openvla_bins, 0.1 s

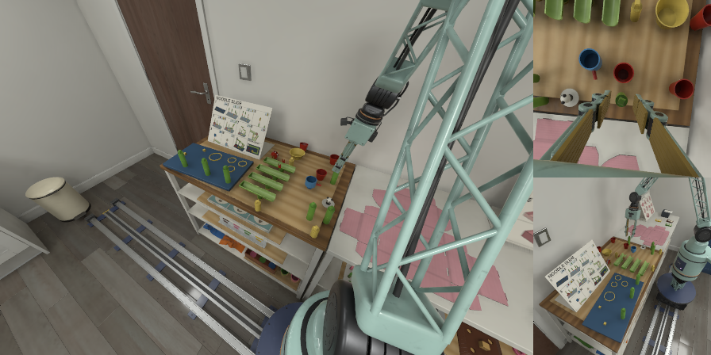R 346 -62 848, -15 66 73, 53 -57 62, 50. Base. Head -20 43. Camera 666, 0 -73 -68

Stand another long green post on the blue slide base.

127 135 134 128 128 128 72 128 128 128 128 128
